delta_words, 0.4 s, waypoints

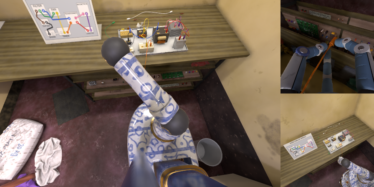R 35 802 472, 40 85 35, -89 27 36, 14, tips 0 -8 146, 24 13 147, -8 5 147. Base. Head -7 66. Camera 1455, 0 91 41, 100 0 0

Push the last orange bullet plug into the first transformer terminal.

R down 2 close 14t500506501i492496500m506497500
